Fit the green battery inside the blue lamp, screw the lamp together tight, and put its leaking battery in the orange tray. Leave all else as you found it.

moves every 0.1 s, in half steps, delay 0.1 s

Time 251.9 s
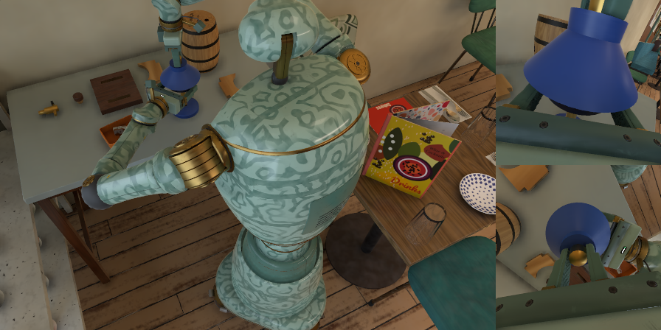C554 R445702497499600499504499400025e517634500 L447726500545508589589499455089e407713381

hold
R502500499500500500511
hold
hold
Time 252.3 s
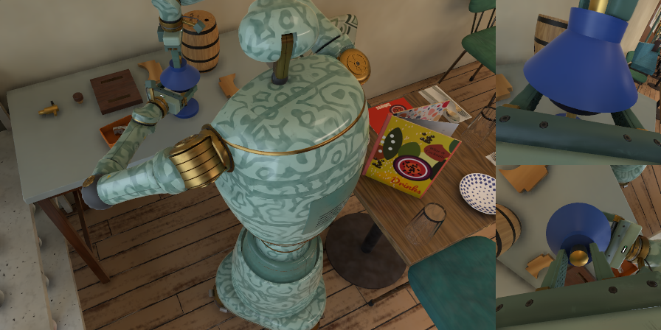C554 R445702497499600499503499400036e517634500 L447726500545508589589499455089e407713381

hold
R502498499502484499500
R502498499502456499500
R501500497500426500500
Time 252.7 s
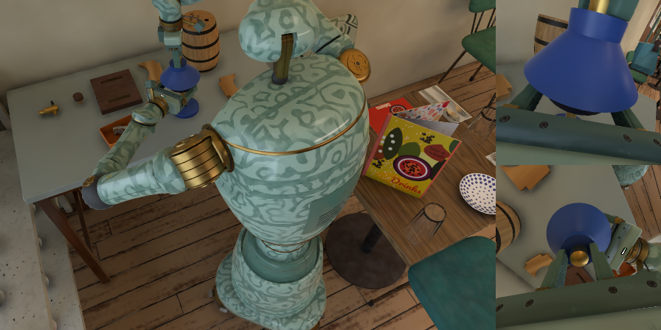C554 R445702497499600499511500401036e517634500 L447726500545508589589499455089e407713381

R501500497499402498500
R502500499499386498500
R500500500500382500500
R502500499500380500500
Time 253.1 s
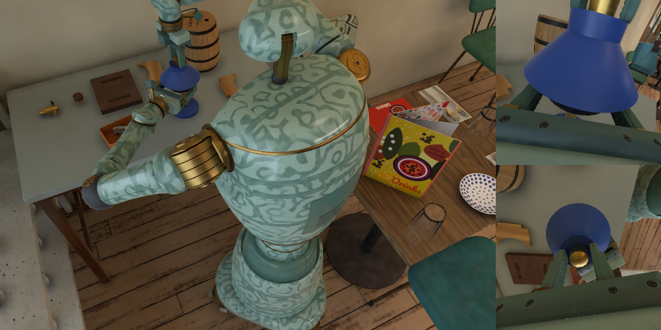C554 R445702497500600499574499433036e517635501 L447726500545508589589499455089e407713381

R502500499500382500500
R501500497500380500500
R499500498500380500500
R500500500500380500500
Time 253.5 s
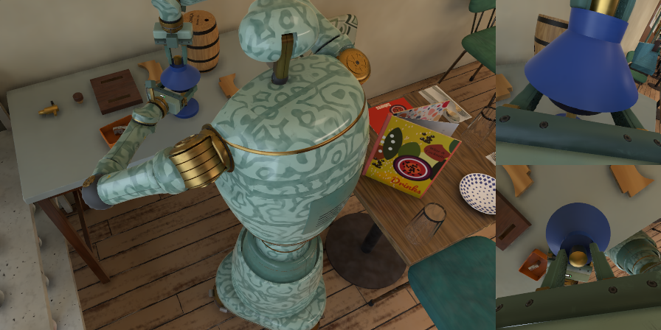C554 R445702497500600499599501512036e517636502 L447726500545508589589499455089e407713381

R502500499500382500500
R502500499500382500500
R501500497500380500500
R499500498500380500500
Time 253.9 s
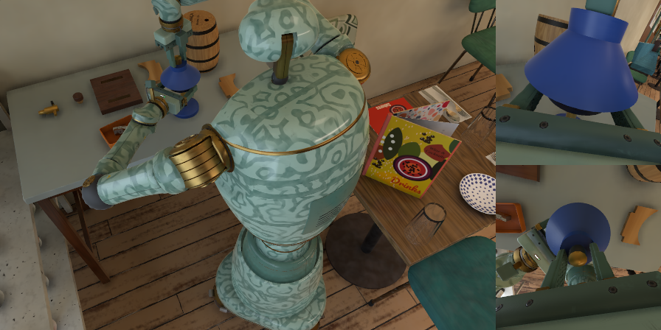C554 R445702497500600499556501583036e517637503 L447726500545508589589499455089e407713381

R502500499500380500500
R502500499500380500500
R502500499500380500500
R500500500500380500500
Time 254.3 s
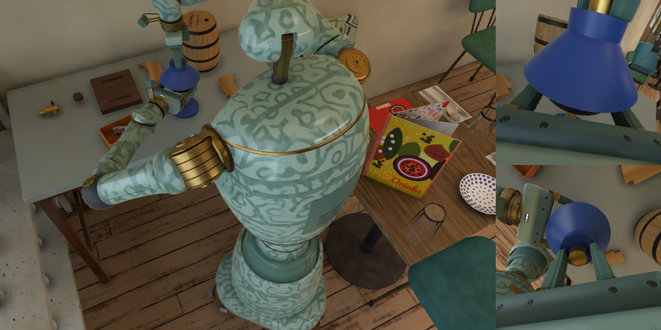C554 R445702497499600499474501596036e517638503 L447726500545508589589499455089e407713381

R500500500502382499500
R499500498500382500500
R501500497500380500500
R502500499500380500500
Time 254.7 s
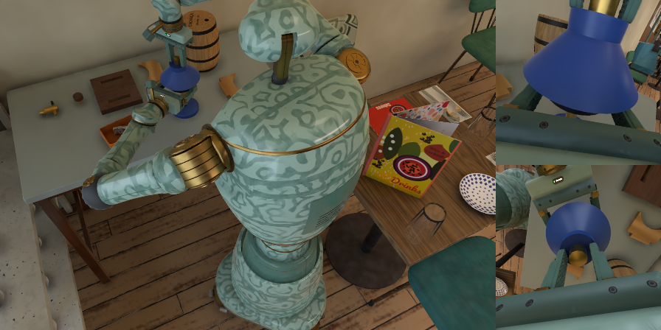C554 R445702497499600499410500543036e517639504 L447726500545508589589499455089e407713381

R502500499500382500500
R500500500500392500500
R500500500500408500500
R502500499502438499500
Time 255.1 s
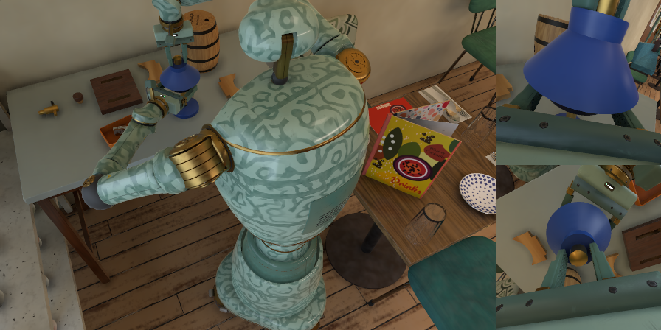C554 R445702497499600499407499464036e517639504 L447726500545508589589499455089e407713381

R502500499502472499500
hold
hold
R499500498500500500464
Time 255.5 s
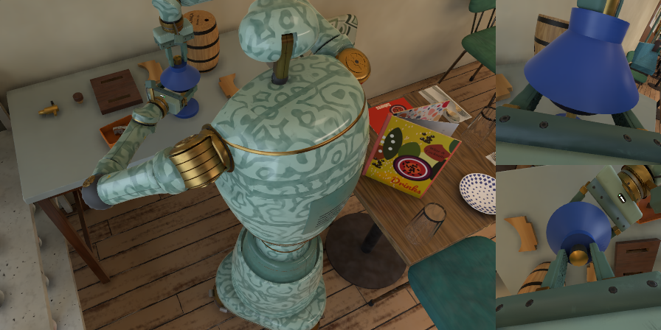C554 R445702497499600500415499447036e517639504 L447726500545508589589499455089e407713381

hold
R502500499
hold
R502500499500506500500
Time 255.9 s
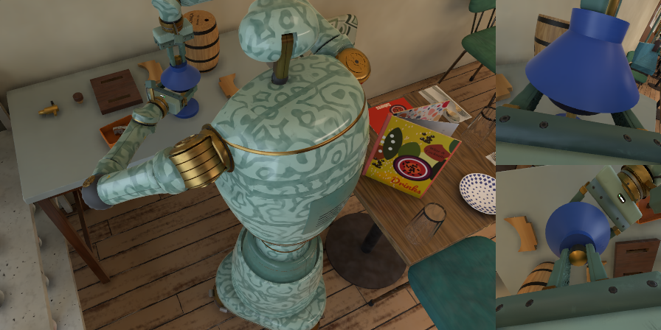C554 R445702497499600500416499446025e517639504 L447726500545508589589499455089e407713381

R502500499500530500500
R502500499500558500500
R502500499500586500500
R502500499500608500500
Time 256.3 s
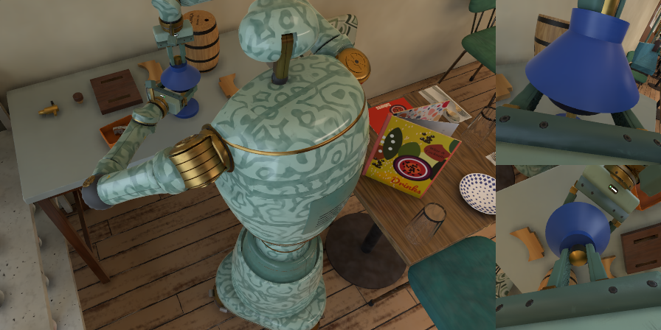C554 R445702497499600500404499472025e517639504 L447726500545508589589499455089e407713381

R502500499500618500500
R502500499500620500500e501494496
R500500500501620502500
R500500500501620502500
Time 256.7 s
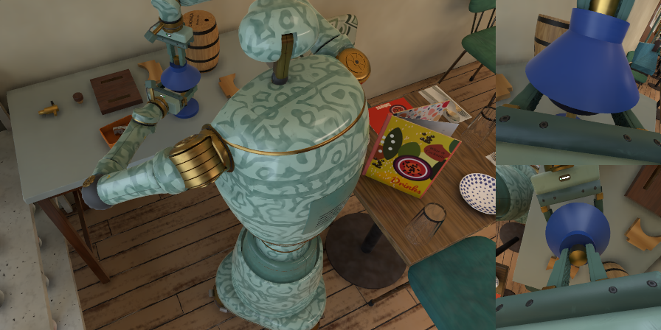C554 R445702497500600499415500553025e517639504 L447726500545508589589499455089e407713381

R500500500501620502500
R500500500501618502500
R500500500503618501500
R500500500502620499500
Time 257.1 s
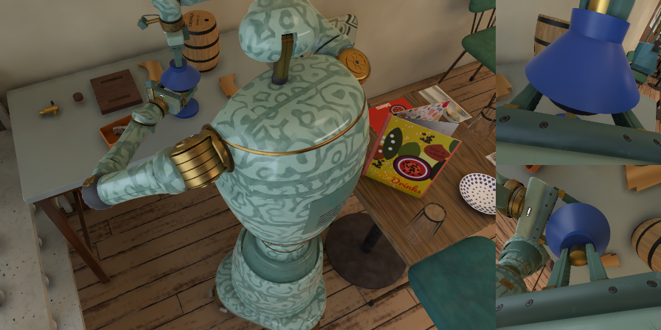C554 R445702497500600499484501599025e517638503 L447726500545508589589499455089e407713381

R500500500502620499500
R500500500502620499500
R501500502502620499500e499490492
R501500502502618499500
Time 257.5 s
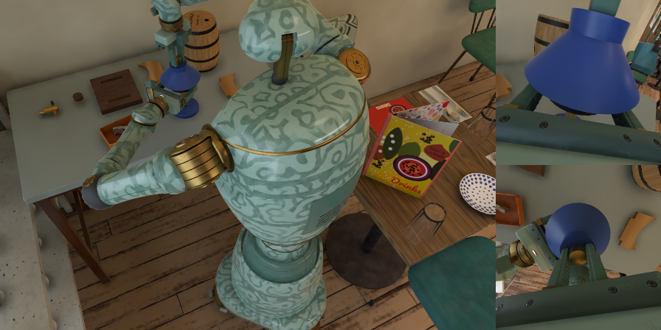C554 R445702497500600499565501576025e517638503 L447726500545508589589499455089e407713381

R501500502502620499500
R501500502502620499500
R501502502502620499500
R501502502502620499500
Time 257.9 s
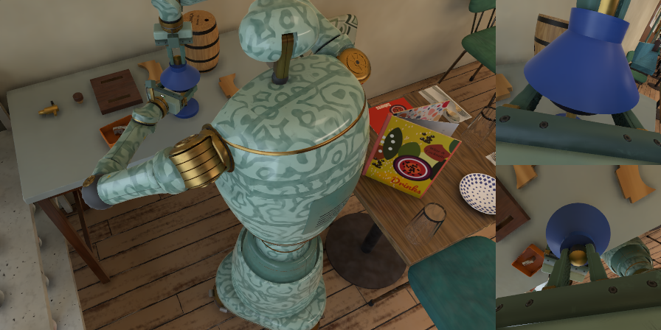C554 R445702497500600499600500501025e517637502 L447726500545508589589499455089e407712381

R503502501500620500500
R501502502500620500500
R500502500500620500500
R500502500500620500500
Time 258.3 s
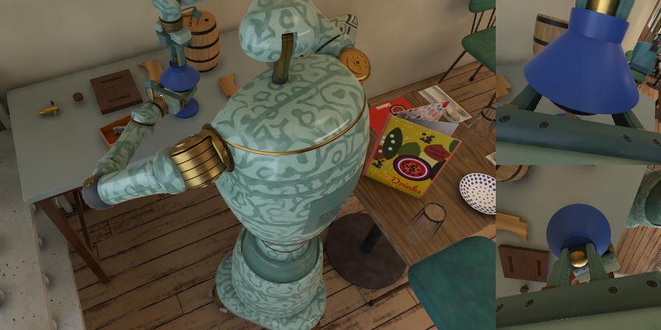C554 R445702497499600499567500426026e517636501 L447726500546508588589499454089e407713381

R500502500500604500500
R503502501500580500500
R501502502500548500500 L500498500
hold
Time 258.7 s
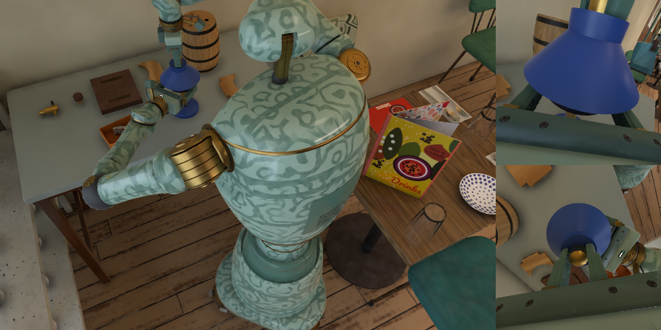C554 R445702497499600499509499400025e517635501 L447726500546508588589499454089e407713381

hold
hold
R501502502500502500523 L500498500500498500520
hold
hold
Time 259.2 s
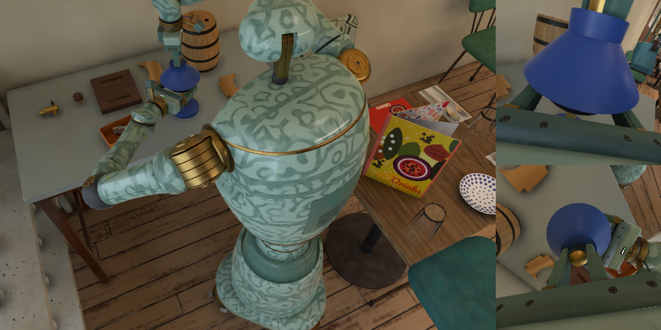C554 R445702497499600499504499400029e517635500 L447726500546508588589499454089e407713382

hold
R502498499 L499500496
R502494499 L498500492
R501480497 L491498480
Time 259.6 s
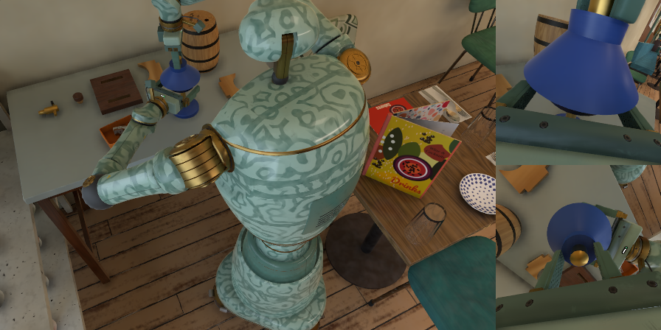C554 R445702497499600499503499400048e517635501 L447726500545508589589499455109e407712381

R503460497 L481496462
R513444494e514464485 L475492443
R526436489e528456489 L471488430
R541438484 L473482425
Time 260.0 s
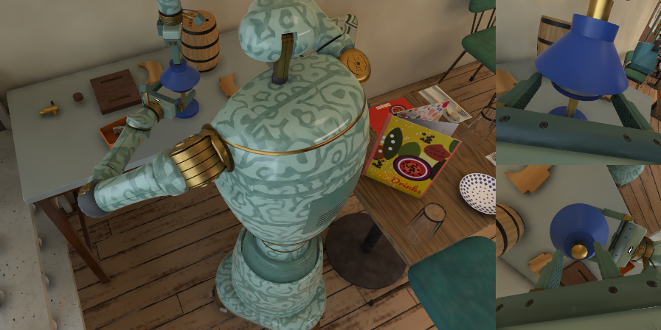C554 R446695497499600499504499400048e518631499 L444726493545508589589499455109e406712373

R553446481 L482470426
R551460481 L495460434
R537474486 L505454444
R520486491 L509460457
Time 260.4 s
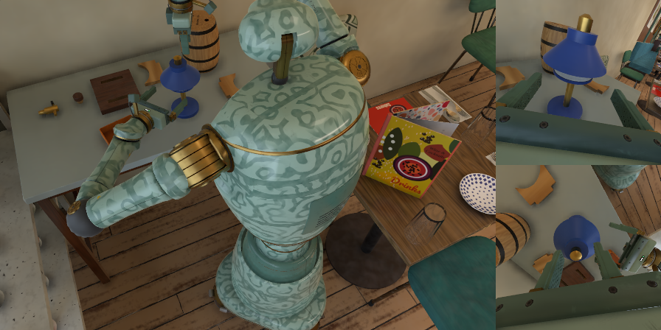C554 R455684494499600499504499400048e528622499 L439720478545508589589499455109e406706358

R509494497 L507470470
L505482484
hold
hold
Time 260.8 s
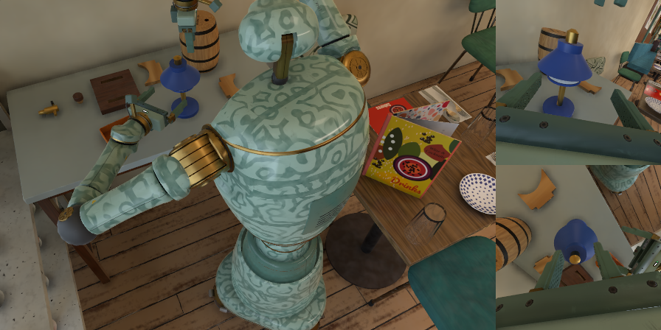C554 R458682493499600499504499400048e530620499 L441714471545508589589499455109e405701351

hold
hold
hold
hold
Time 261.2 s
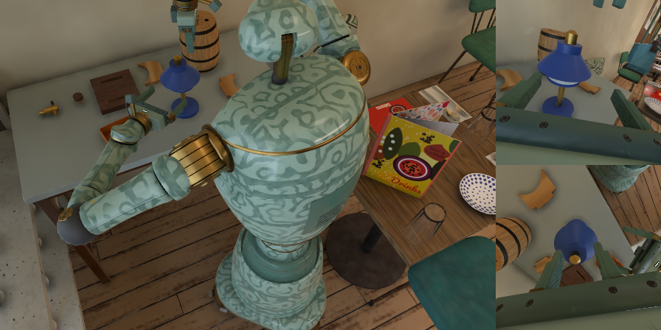C554 R458682493499600499504499400048e530620499 L441713471545508589589499455109e405701351

hold
hold
hold
hold
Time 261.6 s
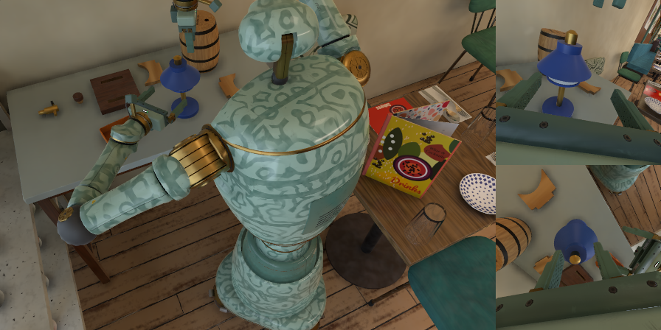C554 R458682493499600499504499400048e530620499 L441713471545508589589499455109e405701351

done
